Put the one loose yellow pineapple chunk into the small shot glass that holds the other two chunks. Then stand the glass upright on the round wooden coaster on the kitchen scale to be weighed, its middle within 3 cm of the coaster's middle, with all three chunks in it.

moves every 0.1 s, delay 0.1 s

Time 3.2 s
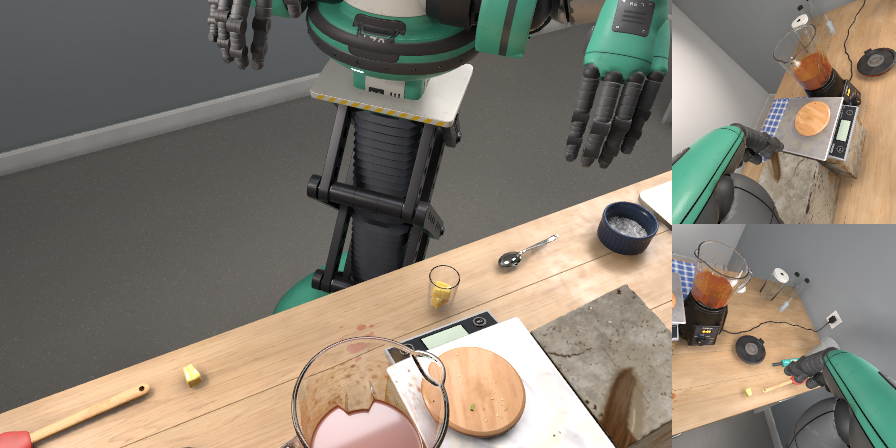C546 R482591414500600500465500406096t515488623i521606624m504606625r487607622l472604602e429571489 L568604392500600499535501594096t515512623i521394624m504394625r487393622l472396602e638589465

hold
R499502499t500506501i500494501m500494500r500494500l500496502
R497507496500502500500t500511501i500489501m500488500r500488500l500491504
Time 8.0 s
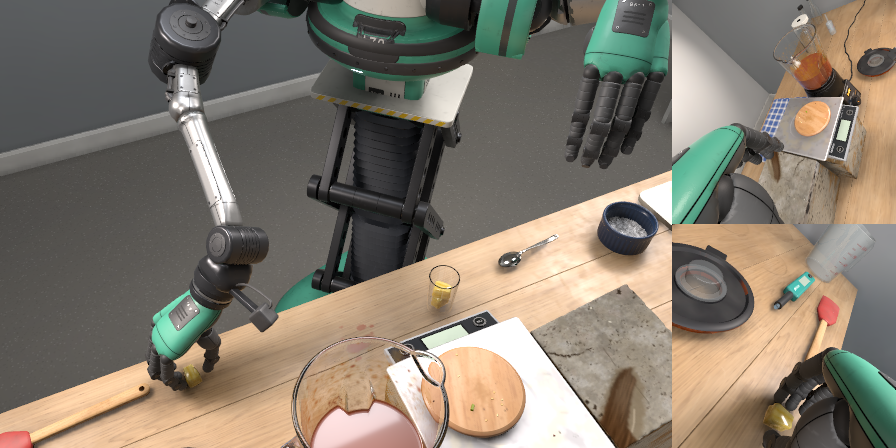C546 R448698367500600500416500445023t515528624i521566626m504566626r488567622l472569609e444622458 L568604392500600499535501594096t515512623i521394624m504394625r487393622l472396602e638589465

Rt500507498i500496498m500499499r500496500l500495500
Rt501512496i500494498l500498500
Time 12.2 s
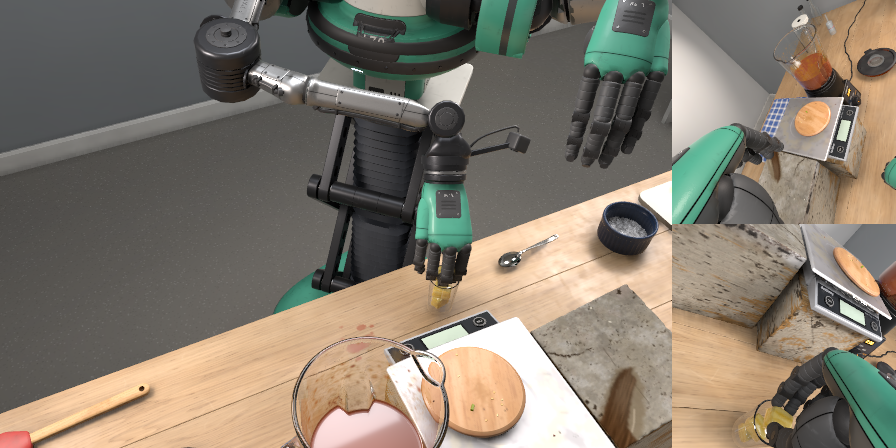C546 R541680400500600500499500400013t515533624i521562626m504562625r488557622l472559609e460625454 L568604392500600499535501594096t515512623i521394624m504394625r487393622l472396602e638589465

R500499500
hold
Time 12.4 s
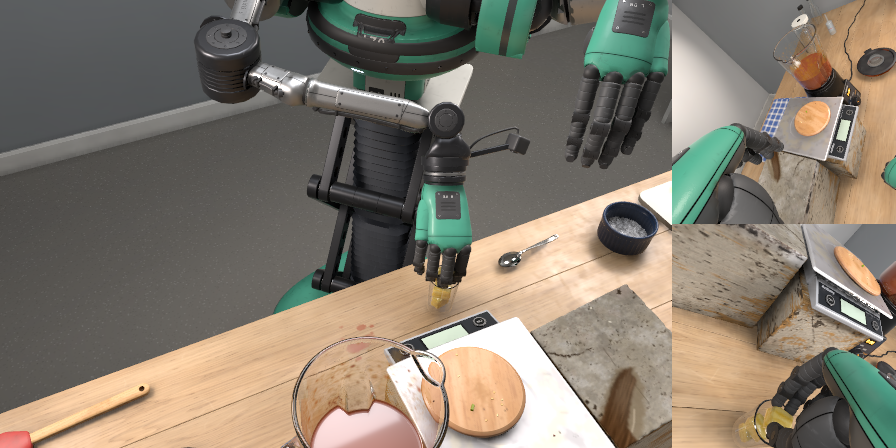C546 R541681400500600500499500400013t515533624i521562626m504562625r488557622l472559609e460625454 L568604392500600499535501594096t515512623i521394624m504394625r487393622l472396602e638589465

Rt502509498i499493498
Rt501503499i500498499m500499499
Rt500499500i500501500m500501500r500501500l500501500
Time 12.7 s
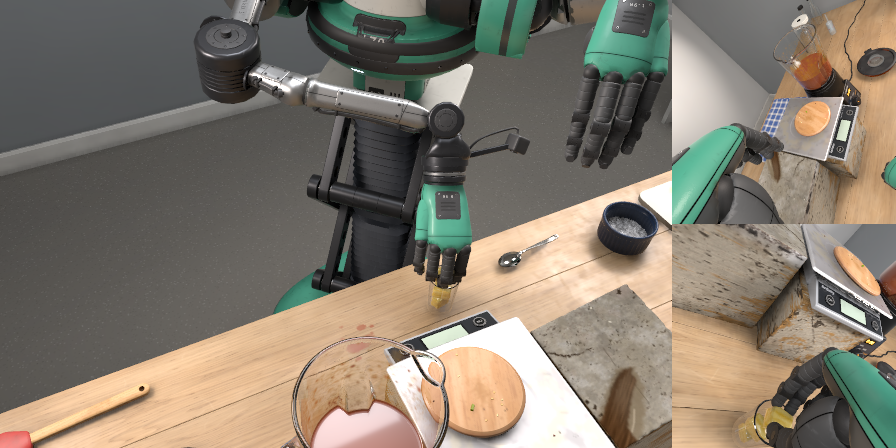C546 R541681400500600500499500400014t515533624i521562626m504562625r488557622l472559609e460625454 L568604392500600499535501594096t515512623i521394624m504394625r487393622l472396602e638589465

Ri500501500m500502500r500502500l500502500
Rt500498500i500502500m500503500r500503500l500503500
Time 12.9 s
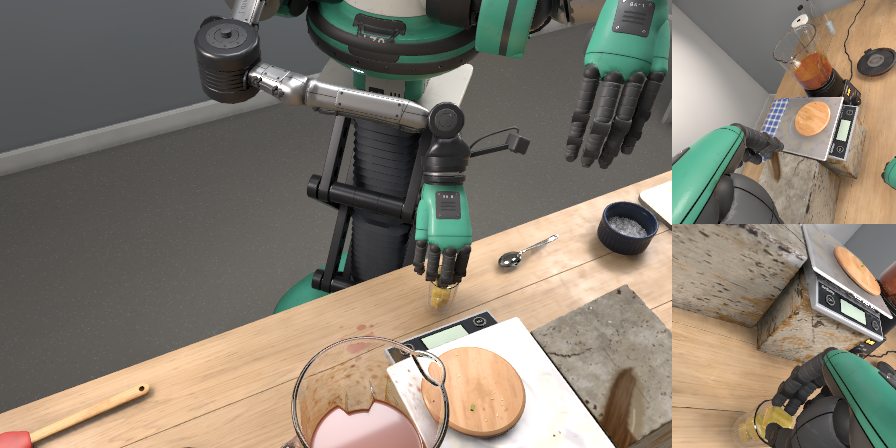C546 R541681400500600500499500400015t516532624i521562626m504562625r488557622l472559609e460625454 L568604392500600499535501594096t515512623i521394624m504394625r487393622l472396602e638589465

Rt500498500i500502500m500503500r500503500l500503500
Rt500494500i500507500m500506500r500507500l500507500
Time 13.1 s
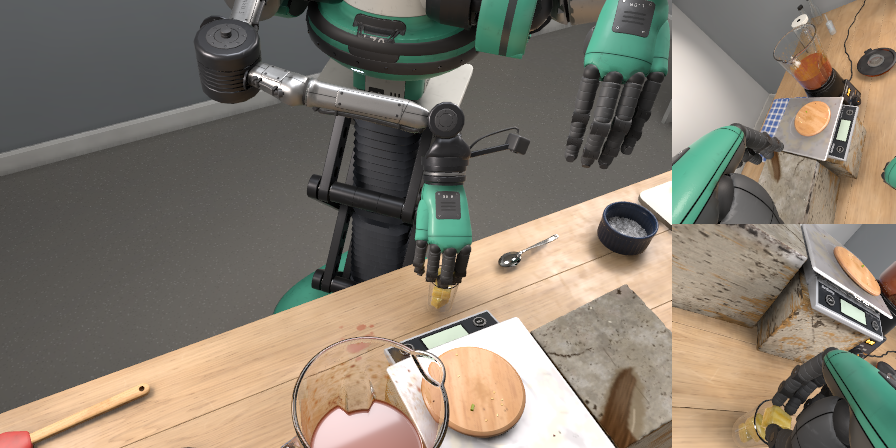C546 R541681400500600500499500400017t515531624i521563626m504564625r488558622l472561609e460625454 L568604392500600499535501594096t515512623i521394624m504394625r487393622l472396602e638589465

Rt500489500i500511499m500511500r500510500l501511500
Rt500484500i500515499m500515500r500515500l500516500
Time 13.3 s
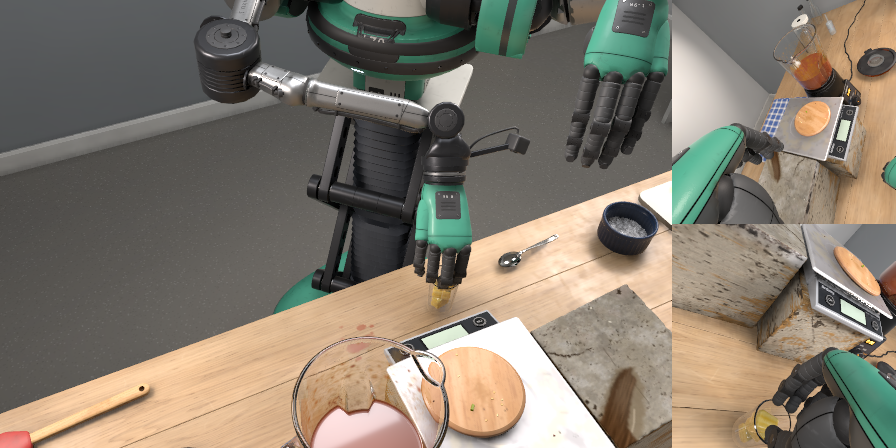C546 R541681400500600500499500400021t515529624i521566626m504566625r488561622l472563609e460625454 L568604392500600499535501594096t515512623i521394624m504394625r487393622l472396602e638589465

Rt500482501i500517500m500516501r500519500l499521500
Rt500487500i500512500l500516500
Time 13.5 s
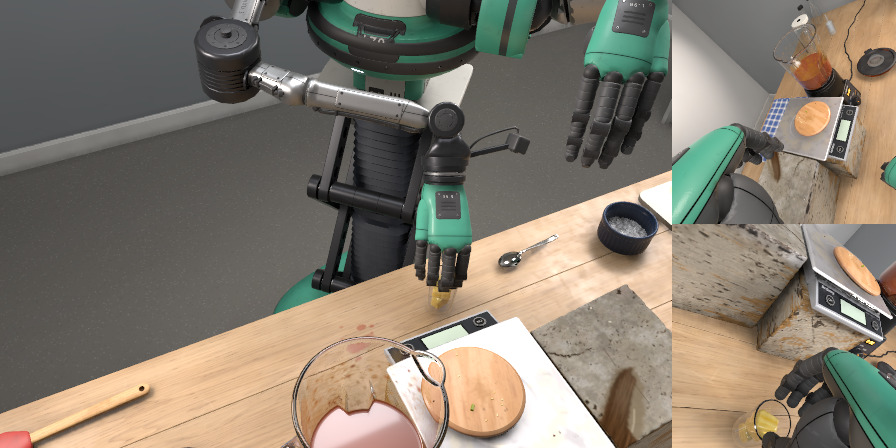C546 R541681400500600500499500400038t515521624i521574625m504574625r488569622l473572610e460625454 L568604392500600499535501594096t515512623i521394624m504394625r487393622l472396602e638589465

Rm500506500r500512500
Rl501502499
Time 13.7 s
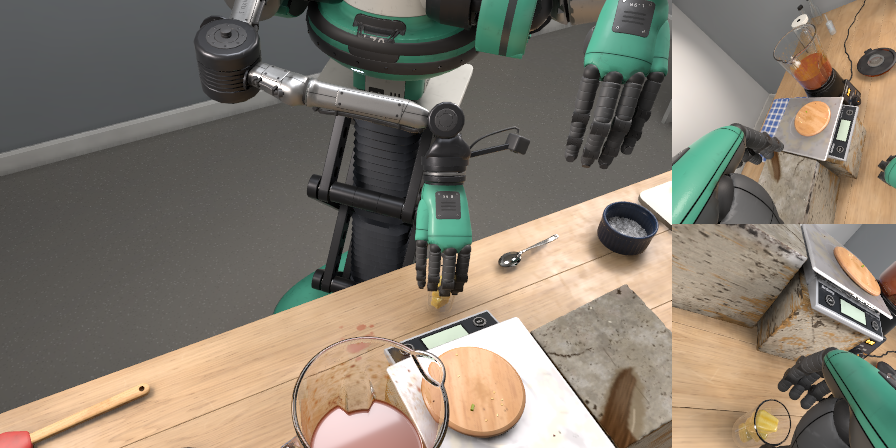C546 R541681400500600500499500400058t515511625i521584626m504584626r488581622l471586610e460625454 L568604392500600499535501594096t515512623i521394624m504394625r487393622l472396602e638589465

hold
hold
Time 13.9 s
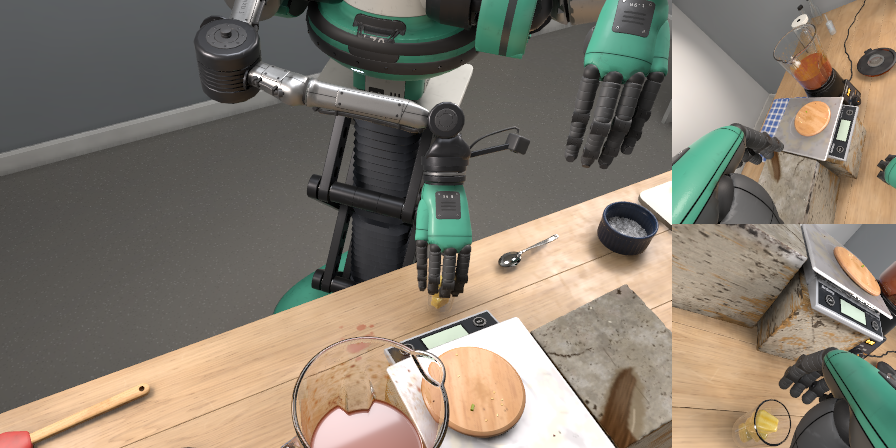C546 R541681400500600500499500400062t515509624i521586625m504585625r488586622l472588610e460625454 L568604392500600499535501594096t515512623i521394624m504394625r487393622l472396602e638589465

Rl500501500
hold
